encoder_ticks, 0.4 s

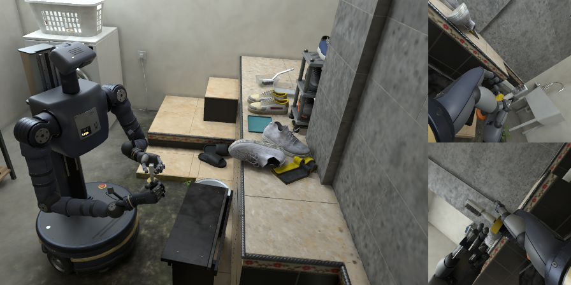R joints 2 6 -16 99 126 -31 -21, 508 -5 699, 8 95 31, 96 -16 24, 0, tips 67 96 77, 22 48 90, 5 40 84, -11 40 79, -29 45 70. L joints 10 19 -50 130 -41 -53 140, 477 -16 741, 61 -80 -2, -80 -61 0, 30, tips 15 -24 125, 23 -69 125, 6 -69 126, -10 -40 66, -22 -39 60. Torso joints 400. Base. Camera 1162 -877 1564, -36 77 -53, 89 46 6
2067,2117,1870,3177,3478,1694,1805,0,67,96,77,22,48,90,5,40,84,-11,40,79,-29,45,70,2159,2260,1481,3531,1587,1440,3637,30,15,-24,125,23,-69,125,6,-69,126,-10,-40,66,-22,-39,60,400,0,0,2048

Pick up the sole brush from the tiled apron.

2067,2118,1869,3179,3477,1696,1807,0,64,96,80,22,47,86,5,40,77,-11,40,74,-29,45,70,2194,2214,1469,3488,1600,1423,3619,30,15,-24,125,24,-69,126,7,-69,125,-10,-40,66,-21,-39,60,400,0,0,2048
